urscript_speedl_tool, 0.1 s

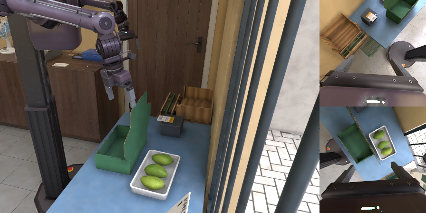R -129 402 819, 16 98 9, 77 -7 -63, 110. L -176 397 1534, 31 87 -39, -91 14 -40, 110. Base. Camera 767, 2 46 89, 100 -4 0

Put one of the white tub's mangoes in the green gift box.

speedl(in_tool([0.000, 0.000, 0.000, 0.00, 0.00, 0.00]), a=5) # right
rq_move(0) # right
speedl(in_tool([0.000, 0.000, 0.000, 0.00, 0.00, 0.00]), a=5) # left
rq_move(0) # left
set_base([0.050, -0.231, 0.41])
